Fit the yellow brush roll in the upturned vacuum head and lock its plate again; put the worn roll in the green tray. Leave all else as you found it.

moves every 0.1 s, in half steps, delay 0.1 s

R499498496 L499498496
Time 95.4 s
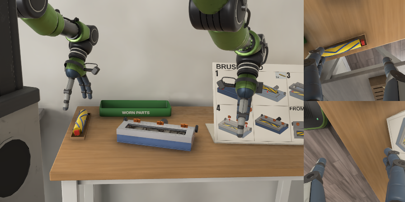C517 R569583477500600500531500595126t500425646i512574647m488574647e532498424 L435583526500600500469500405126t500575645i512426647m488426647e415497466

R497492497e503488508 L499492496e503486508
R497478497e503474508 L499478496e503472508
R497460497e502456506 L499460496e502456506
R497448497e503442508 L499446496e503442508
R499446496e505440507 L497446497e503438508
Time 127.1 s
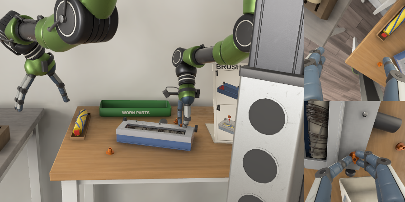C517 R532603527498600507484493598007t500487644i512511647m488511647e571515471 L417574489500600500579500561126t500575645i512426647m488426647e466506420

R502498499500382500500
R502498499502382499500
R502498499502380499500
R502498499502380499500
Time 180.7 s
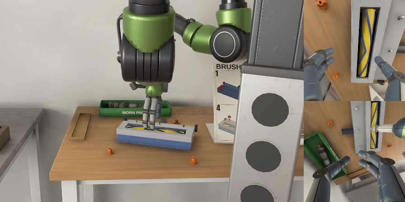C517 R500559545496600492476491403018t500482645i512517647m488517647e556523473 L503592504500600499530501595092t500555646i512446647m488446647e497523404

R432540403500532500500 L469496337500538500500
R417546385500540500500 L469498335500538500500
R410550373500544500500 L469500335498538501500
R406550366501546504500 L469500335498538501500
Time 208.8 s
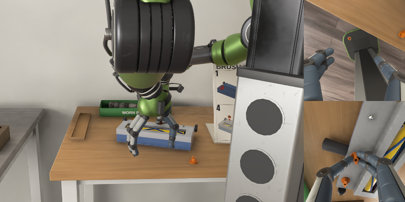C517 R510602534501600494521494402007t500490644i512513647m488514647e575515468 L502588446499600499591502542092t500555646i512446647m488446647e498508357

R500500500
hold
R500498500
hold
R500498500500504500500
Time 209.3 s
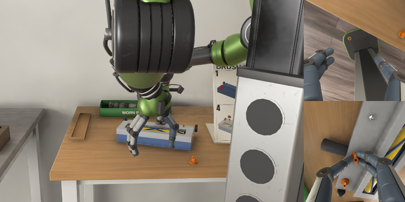C517 R510602534501600494520493402007t500490644i512513647m488514647e575515468 L502588446499600499591502542092t500555646i512446647m488446647e498508357

R500498500500514500500
R500500500500528500500
R502500499500546500500
R504500499500566500500
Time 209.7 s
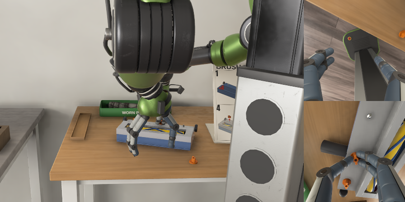C517 R510602534501600493513493401007t500490644i512513647m488514647e574515469 L502588446499600499591502542092t500555646i512446647m488446647e498508357

R504500499500588500500
R503500497500604500500
R503500497500614500500
R503500497500618500500
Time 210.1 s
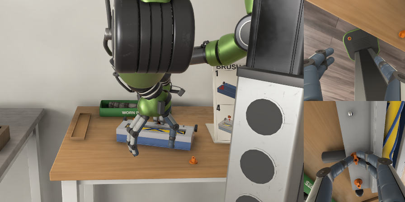C517 R511602534497600493469493405007t500490644i512513647m488514647e571515471 L502588446499600499591502542092t500555646i512446647m488446647e498508357

R503500497499620498500
R503500497499620498500
R502500495499620498500
R502500495499620498500
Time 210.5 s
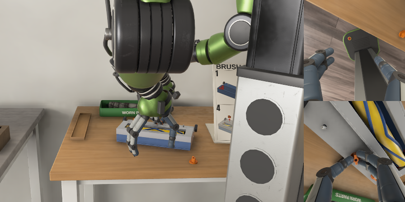C517 R511603534494600496419493442007t500490644i512513647m488514647e565515476 L502588446499600499591502542092t500555646i512446647m488446647e498508357

R501500496497620499500
R501500496497620499500
R501500496497620499500
R501500496497620499500
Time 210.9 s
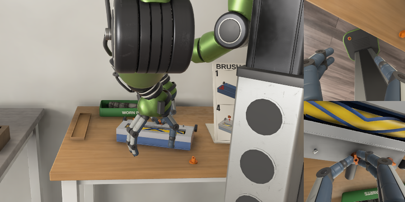C517 R511603533493600500400493501007t500490644i512513647m488514647e559514481 L502588446499600499591502542092t500555646i512446647m488446647e498508357

R501500496498620501500
R499500496498620501500
R499500496498620501500
R499500496497614499500
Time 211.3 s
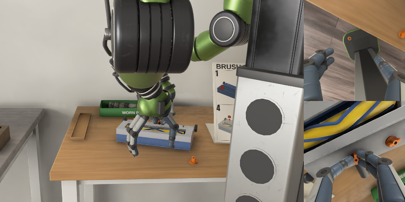C517 R510603533494600504420493559007t500490644i512513647m488514647e557514484 L502588446499600499591502542092t500555646i512446647m488446647e498508357

R499500498498602501500
R499500498498586501500
R499500498498570501500
R499500498498556501500
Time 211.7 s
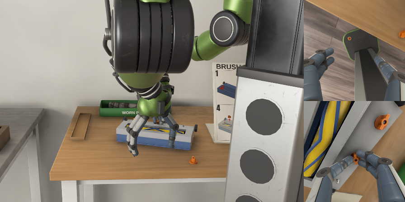C517 R510603533498600506460493592007t500490644i512513647m488514647e557514486 L502588446499600499591502542092t500555646i512446647m488446647e498508357

R501498497500546500500
R501498497500538500500
R501498497500534500500
R499498498500534500500
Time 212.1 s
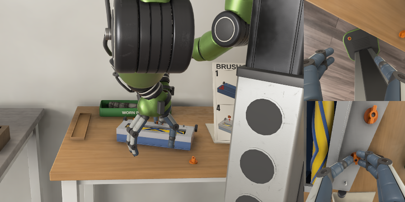C517 R510603533499600506484494599007t500490644i512513647m488514647e559514485 L502588446499600499591502542092t500555646i512446647m488446647e498508357

R499498498501534502500
R499498498501534502500
R500498500501532502500
R500498500498532501500
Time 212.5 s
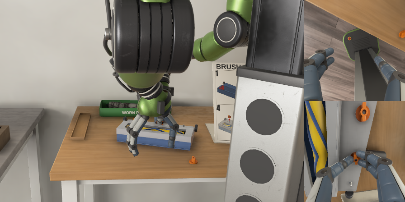C517 R510603532500600507502493600007t500490644i512513647m488514647e560514484 L502588446499600499591502542092t500555646i512446647m488446647e498508357

R500498500498532501500
R500498500500530500500
R501498497500496500500
hold
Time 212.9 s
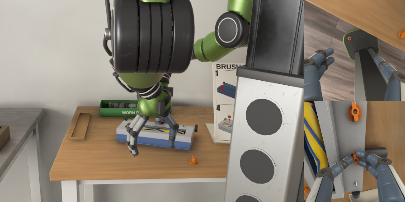C517 R510603533501600506517494598007t500490644i512512647m488515647e561514483 L502588446499600499591502542092t500555646i512446647m488446647e498508357

hold
hold
hold
Rt500517491i500484493
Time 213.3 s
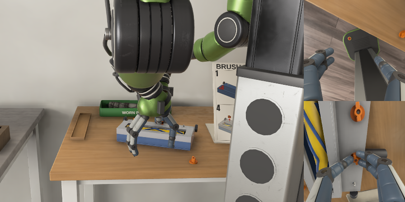C517 R510603533501600506511494599007t500490644i512512647m488515647e560514483 L502588446499600499591502542092t500555646i512446647m488446647e498508357

Rt500511494i500489495m500488495
Rt500501499i500498498m500496498
Rt500493502i500504500m500501500
Rt500492502i500505500m500502500
Rt500491502i500505501m500503500
Rt500496500m500502500
Rt500499500i500501500
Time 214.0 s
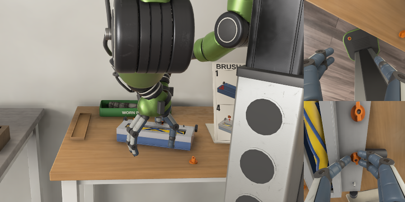C517 R510603532501600506510494599017t500483645i512516647m488516646e561514483 L502588446499600499591502542092t500555646i512446647m488446647e498508357

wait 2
R500494500
R502478499500496500500
R502460495500490500500
R515452471501468502500
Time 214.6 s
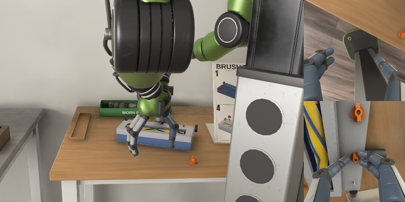C517 R510602532501600506510494599019t500482645i512517647m488517646e561514483 L502588446499600499591502542092t500555646i512446647m488446647e498508357

R529454443503442501500
R548470409508420504500
R560482383511408507500
R568492368511402507500
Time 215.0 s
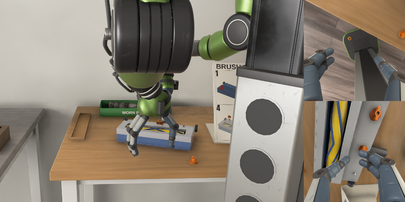C517 R514595524497600508481492598019t500482645i512517647m488517646e565515477 L502588446499600499591502542092t500555646i512446647m488446647e498508357

R571496360510398505500
R571498360504394501500
R571500360501394497500
R570500363498394494500
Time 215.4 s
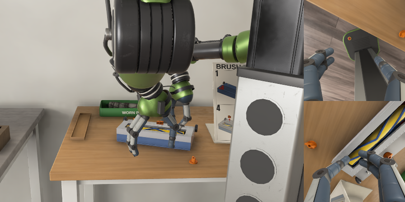C517 R523595503490599510434486574019t500482645i512517647m488517646e582513463 L502588446499600499591502542092t500555646i512446647m488446647e498508357

R569504367497394492500
R561516385497398491500
R550532408499406490500
R532544440497424492500
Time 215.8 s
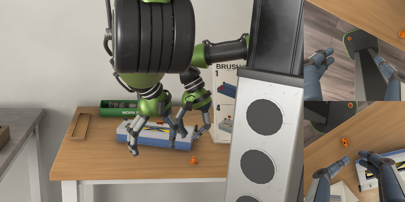C517 R533596483491599503404490528019t500482645i512517647m488517646e599509464 L502588446499600499591502542092t500555646i512446647m488446647e498508357

R516548469498442494500
R506536487
R501522496500482500500
hold
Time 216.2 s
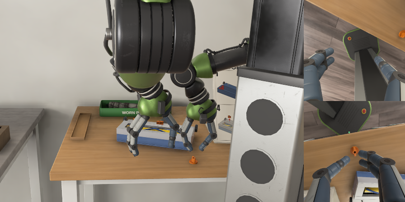C517 R536602477493600500400493498019t500482645i512517647m488517646e600509472 L502588446499600499591502542092t500555646i512446647m488446647e498508357

hold
R502500499
hold
R500502500
